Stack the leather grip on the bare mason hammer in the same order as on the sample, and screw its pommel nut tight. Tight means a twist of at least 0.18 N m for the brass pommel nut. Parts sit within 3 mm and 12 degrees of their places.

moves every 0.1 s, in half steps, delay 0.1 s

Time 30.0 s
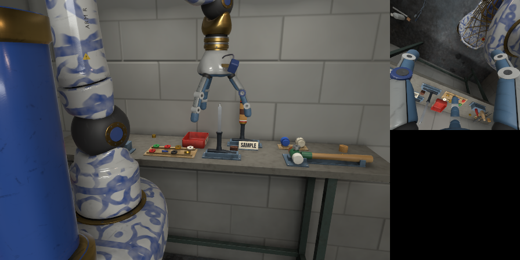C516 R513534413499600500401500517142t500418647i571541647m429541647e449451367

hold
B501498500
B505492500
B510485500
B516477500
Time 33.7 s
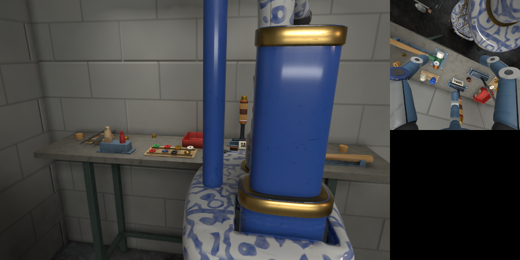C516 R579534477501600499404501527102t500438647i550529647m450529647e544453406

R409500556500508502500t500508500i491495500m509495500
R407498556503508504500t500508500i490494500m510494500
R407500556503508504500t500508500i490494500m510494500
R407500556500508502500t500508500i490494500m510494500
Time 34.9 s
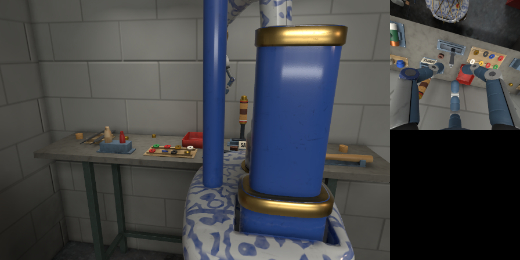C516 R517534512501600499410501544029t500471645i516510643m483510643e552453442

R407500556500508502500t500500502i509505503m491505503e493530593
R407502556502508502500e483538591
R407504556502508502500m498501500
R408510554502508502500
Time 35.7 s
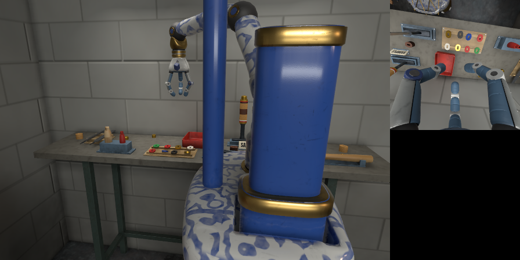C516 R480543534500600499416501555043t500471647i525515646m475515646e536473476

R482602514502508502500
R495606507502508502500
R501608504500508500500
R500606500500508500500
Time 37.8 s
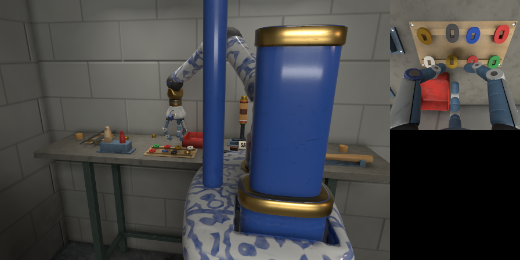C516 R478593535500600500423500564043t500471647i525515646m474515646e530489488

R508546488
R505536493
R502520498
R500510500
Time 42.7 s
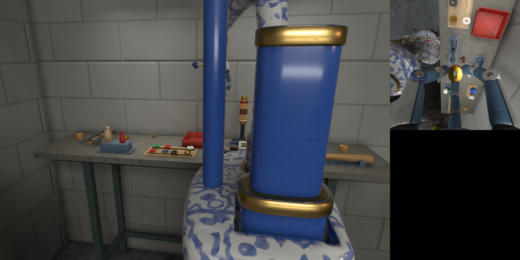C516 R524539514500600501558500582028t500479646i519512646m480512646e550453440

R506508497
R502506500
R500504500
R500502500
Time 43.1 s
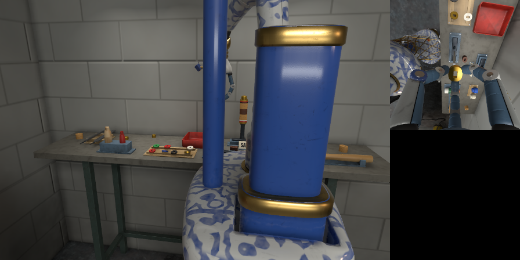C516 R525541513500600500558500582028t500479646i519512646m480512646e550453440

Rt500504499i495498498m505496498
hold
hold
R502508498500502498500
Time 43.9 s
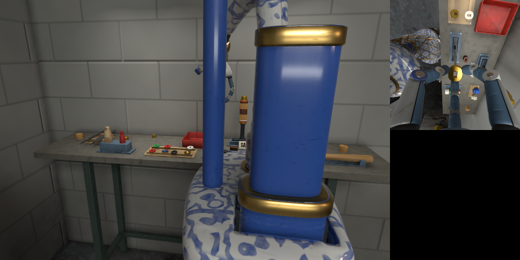C516 R525544513501600500558499581028t500479647i519512646m480511646e550453441

R500516500
R500518500
R500520500
R500526500i496496498
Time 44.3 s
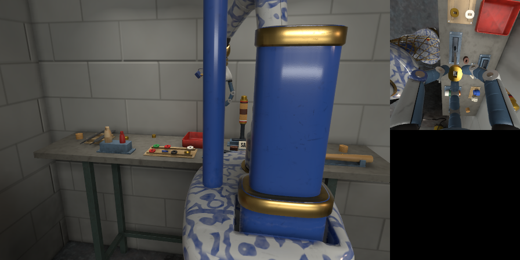C516 R525548513501600500558499581028t500479647i519512646m480511646e550454442

R500534500
R500546500
R500558500
R500560500
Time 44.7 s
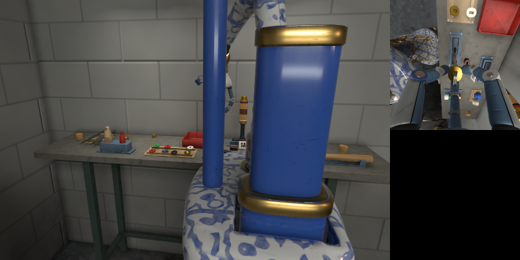C516 R525557513501600500558499581028t500479647i519512646m480511646e549455447

R500554498
R500538500502500500500
R500522500
R500510498
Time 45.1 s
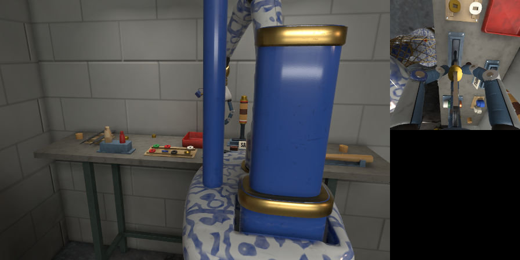C516 R526568513501600500559499581028t500479647i519511646m480511646e549457452

hold
hold
hold
R500498500t500502499i498498499m503498499
R500496500t500501500i499500500m501500500
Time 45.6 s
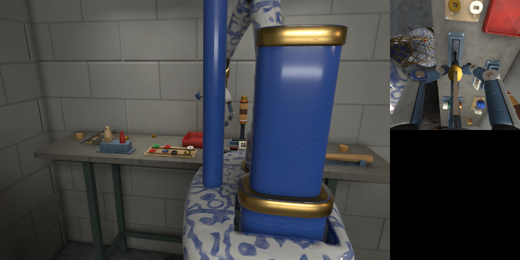C516 R525569512501600501558499581028t500479647i519512646m480511646e549457452

Rt500499500i501500500m499500500
R500496500t500498500i501501500m498501500
R500492500t500497500i502501500m498501500
R500484500t500497500i503501500m497501500
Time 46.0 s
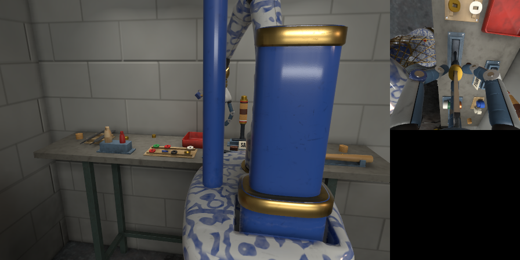C516 R525568512501600501558499581032t500477647i521513646m478512647e549456451

R500464500t500493500i506503500m495503500
R500442500500498500500i504502500
R500430498500490500500i503502500
R498424500500482500500
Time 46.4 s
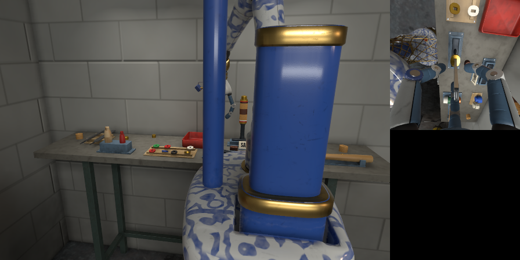C516 R525556512501600501556498583044t500470647i526515646m474515647e549454445

R494424503498474498500
R483428507498468498500
R462450515498464500500
R443474523500464500500
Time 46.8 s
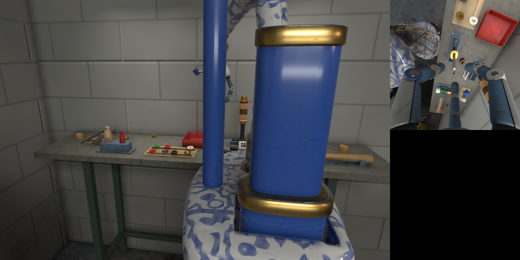C516 R521541514501600501535499594045t500470647i526516646m473515647e549454442

R432498529500464500500
R428516530500462500500
R430528529500464500500
R434534529500464500500
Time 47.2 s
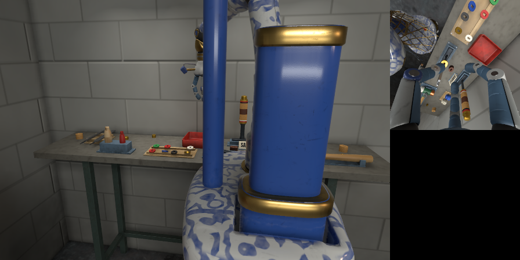C516 R506544520502600501507499600045t500470647i526516646m473515647e545458453

R436540526500464500500
R438544526500464502500
R440544526500464502500e479534553
R439544524500464502500e477538553
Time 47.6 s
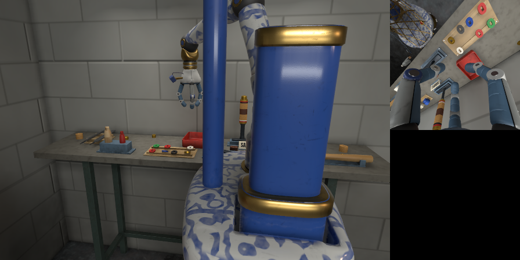C516 R492553526501600500479500598045t500470647i526516646m473515647e539465466

R441544523500464502500
R439546524500464500500
R442548525502464500500
R446552525502464502500
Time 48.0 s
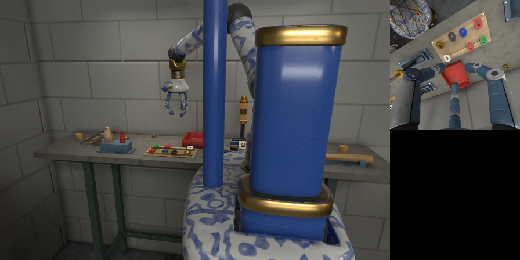C516 R478563532501600500453501588045t500470647i526516646m473515647e532475476

R451556519500464502500
R456562516500464502500
R464568515500466502500
R474570511500470502500
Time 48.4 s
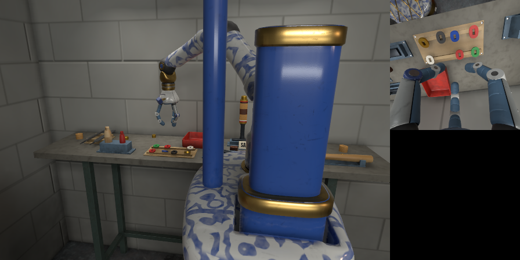C516 R469577536500600500431501572045t500470647i526516646m473515647e525487484

R483560507502482500500
R493546503502492500500
R498530500
R500518500
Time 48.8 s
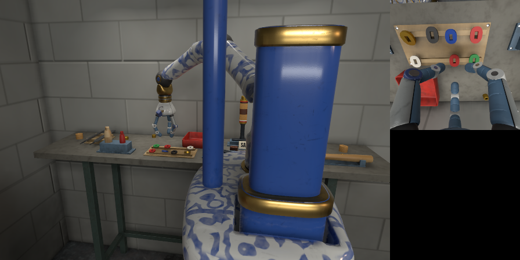C516 R466588537500600500425500566045t500470647i526516646m473515647e522493487

R500510500
R500506500
hold
hold
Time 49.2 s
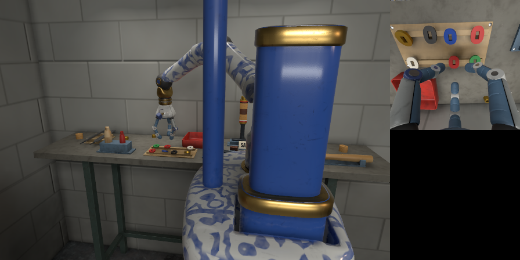C516 R466590537500600500425500566045t500470647i526516646m473515647e522494488

hold
R501518496500498500500i501500500
R503536493500496500500
R503544493500496500500
R501542496
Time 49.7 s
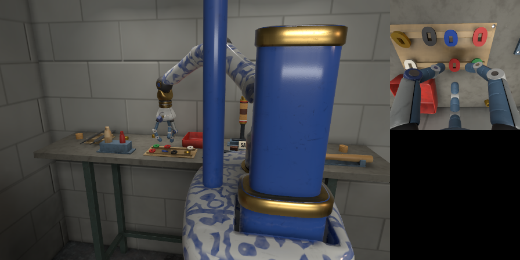C516 R466595536500600500424500564045t500470647i527516647m473515647e522496489

R502532498500498502500
R500520498
R500508500500500500500
R500502500
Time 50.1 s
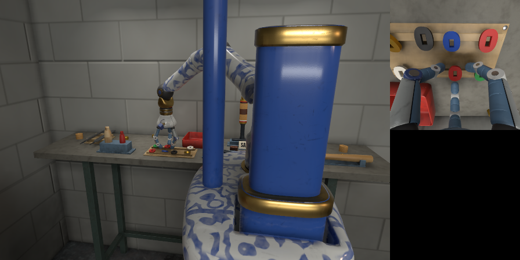C516 R467602535500600500423500564045t500470647i527516647m473515647e521498490

hold
hold
Rt500506500i496498500m505498500
hold
Rt500506500i496498500m505497500
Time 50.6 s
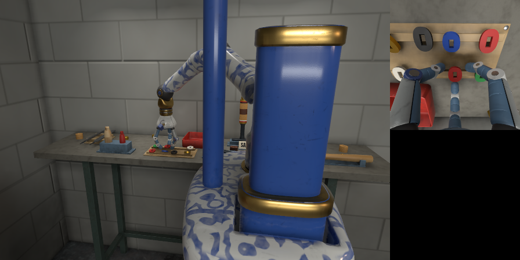C516 R467602535500600500423500564041t500473647i526515647m475514647e521498490

Rt500506500i496498500m505497500
Rt500506500i496498500m504497500
Rt500506500i496497500m505497500
Rt500502499i498499500m501499500
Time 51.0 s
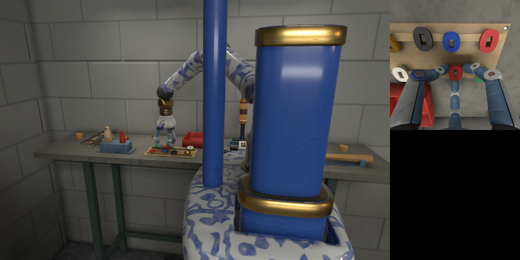C516 R467602535500600500423500564030t500479647i521513647m480511647e521498490

Rt500505498i496497498m505497498
Rt500506497i494496497m506496497
Rt500505498i496497498m505497498
Rt500504498m504498498
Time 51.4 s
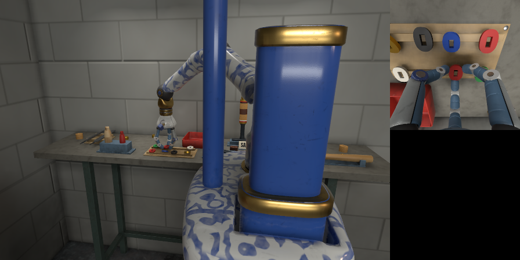C516 R467602535500600500423500564028t500480647i521512646m481511647e521498490

hold
hold
R500480500
R500460500500502500500
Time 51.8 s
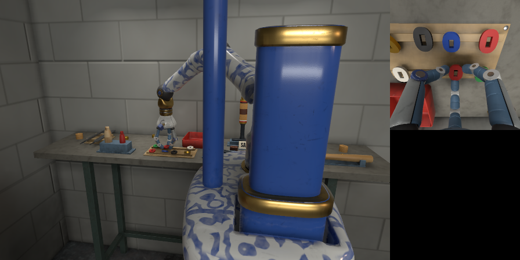C516 R467601535500600500423500564028t500480647i521512647m482511646e521498489

R504442497500510500500
R506434497500518500500
R511430496500526500500
R517430493500534500500
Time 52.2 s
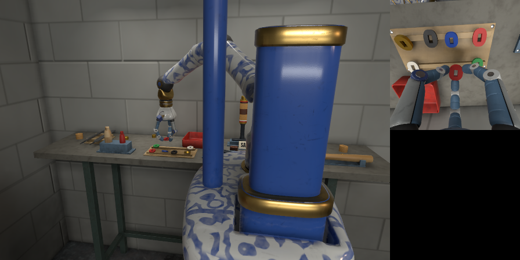C516 R467588535500600500430500571028t500480647i521512647m482511646e524489485

R525432491500536500500
R530436488500536500500e526458477
R538440485498536500500
R544444484498536498500
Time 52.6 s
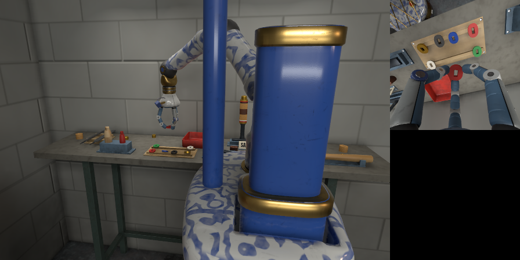C516 R473573533500600501452499588028t500480647i521512647m482511646e529479479

R546448483500536498500i495497498
R549452481500534500500t500505499i494497498m505497498
R553456478498534500500t500504499i495497498m504497498
R553456478498536498500m503498499
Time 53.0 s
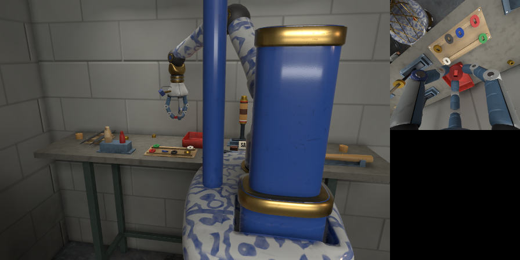C516 R484562528500600501477499597028t500480647i521512647m482511646e536469470

R551456480500536498500t500504498m504498498
R553456480500536500500m505497498
R553456480500534500500m504498498
R555456479498536498500i496497498
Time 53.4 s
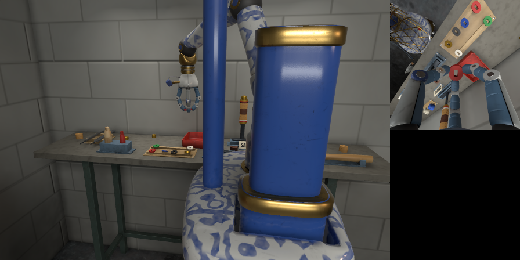C516 R496553524500600501505499600028t500480647i521512647m482511646e541461460

R555456477498536498500i495497498
R555458477500536500500m505497498
R555460477500536500500i494496497
R557464477500534498500t500503499i496497498m504498499
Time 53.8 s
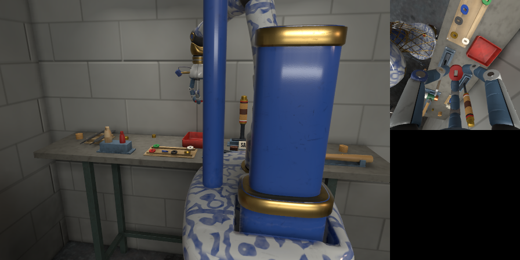C516 R508543519500600501532499595028t500480647i521513646m482511646e546456449

R559470477500534498500
R561478476500532498500
R553494480498522500500
R542506484498514500500
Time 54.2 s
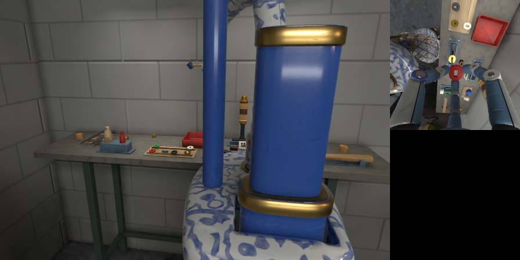C516 R521537514501600501554499584028t500480647i521512646m481511647e550453440

R527510491
R513510495
R504510499
R502508500
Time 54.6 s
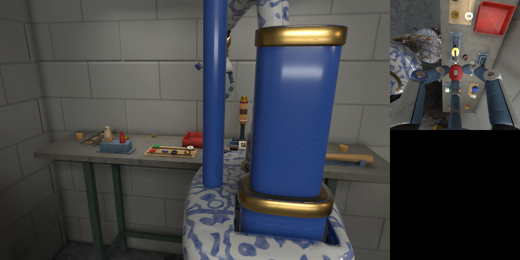C516 R526540512501600500558499582028t500480647i521512646m481511647e550453439

hold
R500502500
hold
hold
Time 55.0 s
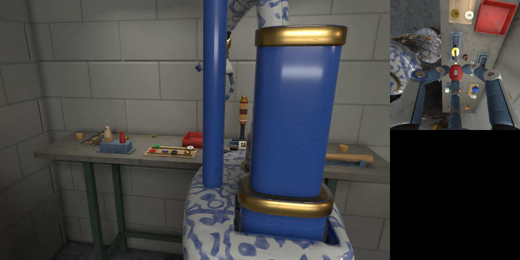C516 R526541512501600500558499582028t500480647i521512646m481511647e550453439

hold
R500508500
R500518500500502498500
R500520500
R500518500
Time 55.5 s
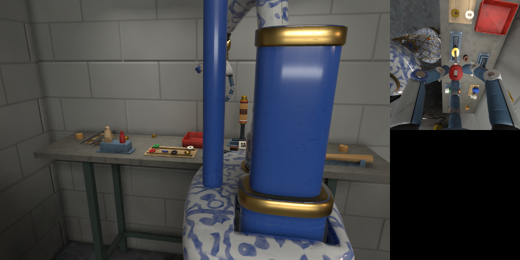C516 R526543512502600500558499581028t500480647i521512646m481511647e550453440

R500516500
R500516500
R500518500
R500520500
